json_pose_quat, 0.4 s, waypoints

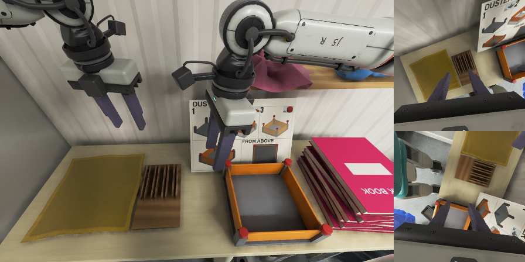R 380 -127 289, 0 8 -100, 100 -7 -1, 55. L 511 65 323, 15 -7 -99, -41 -91 0, 55. Base. Head -15 42. Camera 151 -22 588, 72 -19 -67, -26 -97 0
{"right": {"position": [0.380, -0.127, 0.289], "rotation": [0.031, -0.731, -0.681, -0.028], "gripper": 0.055}, "left": {"position": [0.511, 0.065, 0.323], "rotation": [0.018, 0.974, -0.208, 0.083], "gripper": 0.055}, "base": [0.000, 0.000, 0.000], "head": [-0.263, 0.734]}

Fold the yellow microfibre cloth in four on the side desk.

{"right": {"position": [0.380, -0.128, 0.288], "rotation": [0.031, -0.735, -0.677, -0.029]}, "left": {"position": [0.511, 0.064, 0.323]}, "base": [0.002, 0.000, 0.054], "head": [-0.259, 0.733]}
